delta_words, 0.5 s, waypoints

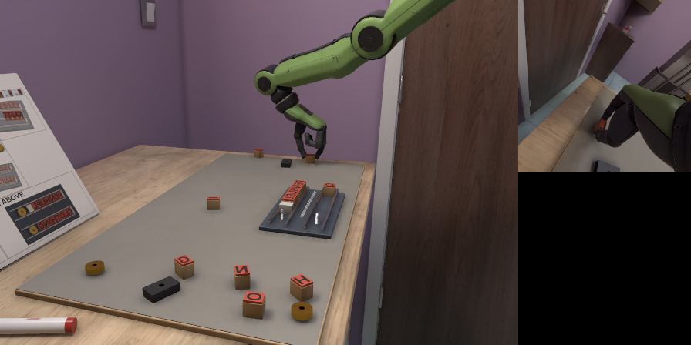R 138 284 1108, 2 100 4, 97 -1 -26, 9, tips 15 29 124, 16 63 126, 7 44 70, -10 41 62. Base. Camera 320, 0 29 96, 100 0 0

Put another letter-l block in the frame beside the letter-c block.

R left 5 up 35 away 10 tipnear 6 ccw 2 tipright 2 close 9t502520493i502480493m500500495r500501496 B500500500
